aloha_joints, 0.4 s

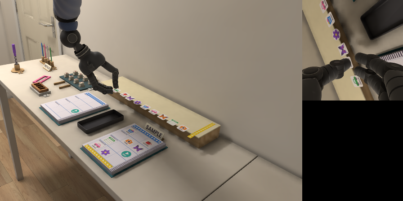R joints 101 18 -121 105 -71 -32 21, 847 -87 56, 56 -20 -81, -73 34 -59, 6, tips 0 -15 177, 15 14 177, -15 14 178. Torso joints 788. Camera 380 -1062 530, 51 74 -44, 84 -55 5
[1.760, 0.317, -2.117, 1.828, -1.233, -0.560, 0.370, 0.04, 0.000, -0.015, 0.177, 0.015, 0.014, 0.177, -0.015, 0.014, 0.178, 0.788]

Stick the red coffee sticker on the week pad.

[1.750, 0.332, -2.122, 1.815, -1.251, -0.480, 0.383, 0.05, 0.000, -0.015, 0.177, 0.015, 0.014, 0.178, -0.015, 0.014, 0.179, 0.789]
